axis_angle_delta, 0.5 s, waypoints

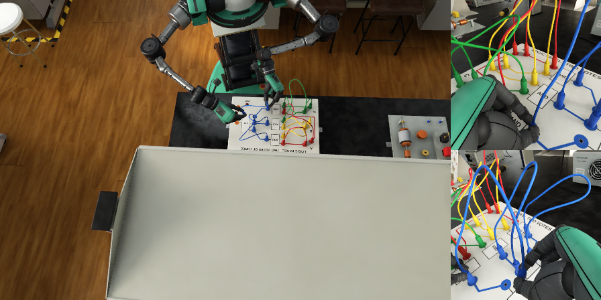R 613 -107 111, -17 72 -67, 97 23 1, 0, tips 16 36 124, 17 58 125, 7 45 63, -10 43 56, -22 42 51. L 579 25 78, 44 -39 -81, -74 -67 -8, 0, tips 18 -37 123, 16 -55 126, 6 -44 67, -10 -42 59, -21 -40 54. Base. Camera 1330 -231 1396, -40 1 -92, 21 98 -8

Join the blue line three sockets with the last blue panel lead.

right position: 0.3 -0.1 -0.1; rotation: 0.23 0.97 -0.05 0.2; gripper: 0.0; thumb: 0.2 1.4 -0.5; index: 0.2 -1.7 -0.7; ring: 0.0 -0.1 0.1; little: 0.0 0.0 0.0
left position: 0.0 -0.1 0.1; rotation: 0.40 0.91 -0.07 1.6; thumb: -0.3 0.5 0.1; index: 0.0 -0.4 0.0; middle: 0.0 0.2 0.4; ring: 0.0 0.0 0.3; little: 0.0 0.0 0.3
base: 0.0 0.0 0.0
